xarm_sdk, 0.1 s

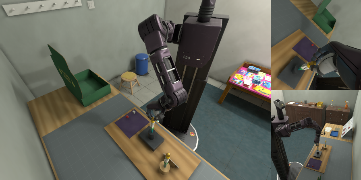R 472 -83 202, 5 9 -100, -34 -94 -10, 7, tips 12 30 104, 20 50 105, 4 49 105, -9 36 47, -18 35 43. Base. Camera 864 35 727, -67 -36 -65, -45 89 -2
arm.set_servo_cartesian([471.5, -83.0, 202.1, -174.4, -1.0, -19.8])
arm.set_gripper_position(76)
arm.move_thumb(11.8, 29.7, 104.5)
arm.move_index(19.6, 50.2, 104.9)
arm.move_middle(4.5, 48.9, 104.8)
arm.move_ring(-8.9, 36.0, 47.3)
arm.move_little(-18.3, 34.9, 43.1)
base.move(0.0, 0.0, 0.0)

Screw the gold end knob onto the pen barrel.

arm.set_servo_cartesian([472.3, -82.8, 200.7, -174.4, -0.9, -18.8])
arm.set_gripper_position(0)
arm.move_thumb(11.8, 34.7, 102.5)
arm.move_index(19.6, 48.2, 103.9)
arm.move_middle(4.5, 45.9, 102.8)
arm.move_ring(-9.1, 36.2, 47.2)
arm.move_little(-18.0, 34.9, 43.1)
